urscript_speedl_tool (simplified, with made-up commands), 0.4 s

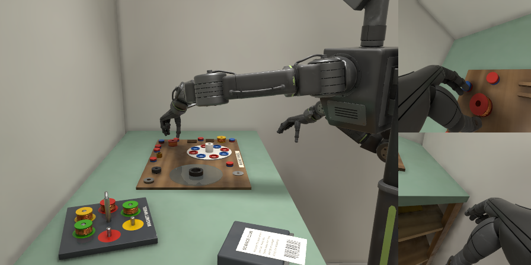R 388 417 1406, -35 93 -3, -58 -20 79, 81, tips 13 -10 103, 18 89 104, 3 90 105, -11 90 102, -24 88 86. L -111 371 1287, 1 100 -1, 74 -1 -67, 47, tips 13 -10 105, 20 -69 105, 5 -69 105, -8 -34 56, -18 -33 50. Base. Camera 430, 0 27 96, 100 1 0

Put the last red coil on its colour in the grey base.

right: speedl(in_tool([0.001, -0.001, 0.000, 0.00, 0.00, 0.00]), a=5)
right: rq_move(0)
right: set_thumb([0.000, 0.000, 0.000])
right: set_index([0.000, 0.000, 0.000])
right: set_middle([0.000, 0.000, 0.000])
right: set_ring([0.000, 0.000, 0.000])
right: set_little([0.000, 0.000, 0.000])
left: speedl(in_tool([0.001, -0.001, 0.005, 0.02, -0.01, 0.02]), a=5)
left: rq_move(104)
left: set_thumb([0.000, 0.000, 0.000])
left: set_index([0.000, 0.000, 0.000])
left: set_middle([0.000, 0.000, 0.000])
left: set_ring([0.000, 0.000, 0.000])
left: set_little([0.000, 0.000, 0.000])
set_base([0.000, 0.000, 0.000])
